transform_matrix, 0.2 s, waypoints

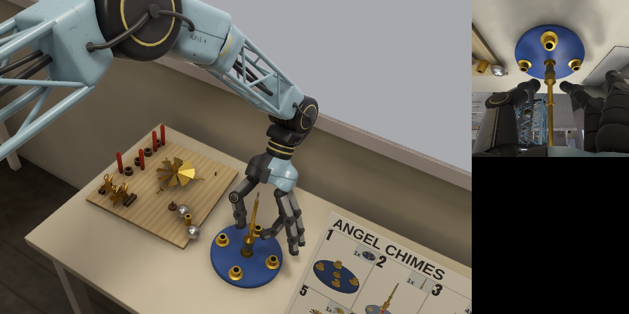R 586 -461 97, -50 17 -85, -37 -93 4, 37, tips 0 -32 176, 30 108 170, 0 29 178, -30 106 170. Camera 24 -406 852, 72 1 -70, 10 -99 9
matrix: 0.780 -0.373 -0.502 0.586 -0.336 -0.927 0.166 -0.461 -0.527 0.039 -0.849 0.097; gripper: 0.037; thumb: 0.000 -0.032 0.176; index: 0.030 0.108 0.170; middle: 0.000 0.029 0.178; ring: -0.030 0.106 0.170

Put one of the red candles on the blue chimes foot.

matrix: 0.789 -0.348 -0.506 0.607 -0.315 -0.937 0.153 -0.462 -0.527 0.039 -0.849 0.131; gripper: 0.039; thumb: 0.000 -0.033 0.176; index: 0.030 0.123 0.159; middle: 0.000 0.030 0.178; ring: -0.030 0.121 0.159
